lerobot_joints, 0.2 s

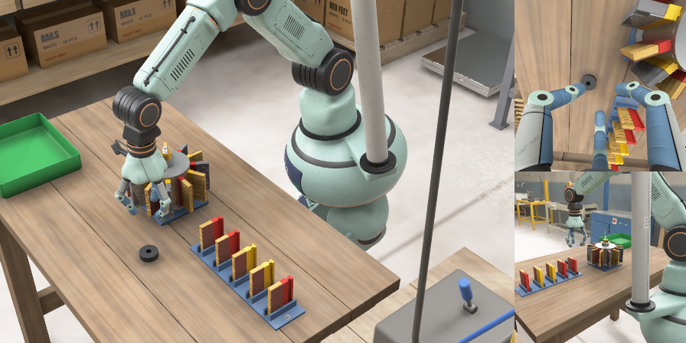R joints -31 27 86 -6 58 -150, 453 277 121, 0 0 -100, -100 -7 0, 51, tips 0 -34 146, 29 17 146, -29 16 146. Torso joints 203. Base. Camera 528 1509 1120, -20 -78 -60, -97 25 0
{"j1.pos": -31.0, "j2.pos": 27.2, "j3.pos": 86.4, "j4.pos": -6.2, "j5.pos": 57.6, "j6.pos": -150.0, "grip.pos": 36, "thumb_x.pos": 0.0, "thumb_y.pos": -33.8, "thumb_z.pos": 146.4, "index_x.pos": 29.4, "index_y.pos": 16.8, "index_z.pos": 146.3, "middle_x.pos": -29.0, "middle_y.pos": 16.2, "middle_z.pos": 146.4, "t1.pos": 203.2, "forward.pos": 0.0, "left.pos": 0.0, "turn_left.pos": 0.0}

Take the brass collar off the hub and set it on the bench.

{"j1.pos": -27.0, "j2.pos": 19.0, "j3.pos": 94.2, "j4.pos": -5.0, "j5.pos": 58.1, "j6.pos": -152.8, "grip.pos": 37, "thumb_x.pos": 0.0, "thumb_y.pos": -33.4, "thumb_z.pos": 146.1, "index_x.pos": 29.4, "index_y.pos": 17.3, "index_z.pos": 146.8, "middle_x.pos": -29.0, "middle_y.pos": 16.2, "middle_z.pos": 146.1, "t1.pos": 203.2, "forward.pos": -0.1, "left.pos": 0.1, "turn_left.pos": 0.0}
